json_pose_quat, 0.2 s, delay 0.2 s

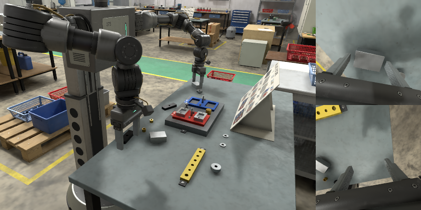R 459 -430 1001, 0 0 -100, -4 -100 0, 80. L 422 515 885, 0 0 -100, 71 -70 0, 88. Base. Camera 797 -948 1422, -37 82 -44, 90 43 3
{"right": {"position": [0.459, -0.430, 1.001], "rotation": [0.002, 1.000, -0.020, 0.000], "gripper": 0.080}, "left": {"position": [0.422, 0.515, 0.885], "rotation": [0.000, -0.922, -0.387, 0.000], "gripper": 0.088}, "base": [0.000, 0.000, 0.000]}

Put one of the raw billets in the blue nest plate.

{"left": {"position": [0.422, 0.515, 0.877], "rotation": [0.000, -0.922, -0.387, -0.001]}}
